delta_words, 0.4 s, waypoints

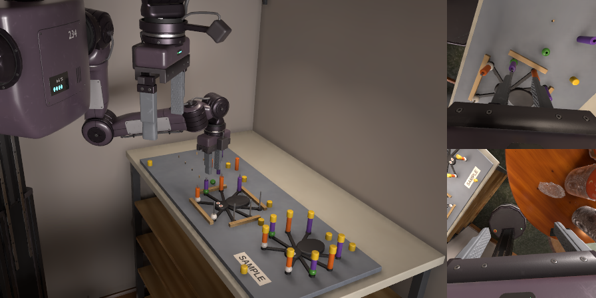R -83 247 670, 0 100 0, -24 0 -97, 110. L -7 636 1284, 0 100 0, 62 0 78, 34. Base. Camera 745, 2 40 91, 100 -4 0

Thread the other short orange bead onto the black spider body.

R away 1 L left 8 down 26 away 157 tipaway 0 B500500500
